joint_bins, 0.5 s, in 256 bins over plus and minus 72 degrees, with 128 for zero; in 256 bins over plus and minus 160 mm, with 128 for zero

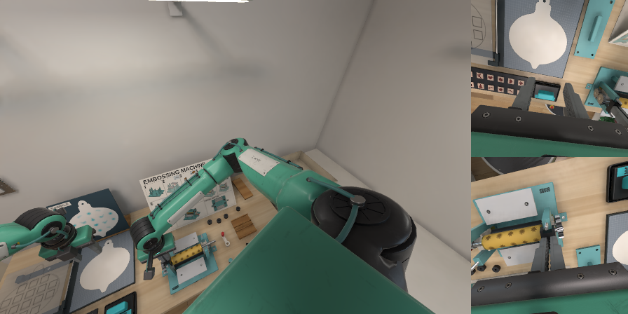R joints 70 20 -106 101 65 -73 107, 463 -18 137, 0 0 -100, 33 95 0, 4. L joints 92 30 -119 92 -90 62 45, 610 160 224, 1 0 -100, -29 -96 0, 47. Torso joints 864. Base. Camera 118 -57 843, 54 -52 -66, -69 -73 0

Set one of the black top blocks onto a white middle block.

126 127 127 125 126 130 127 1 128 128 128 128 128 128 128 108 128 128 128 128
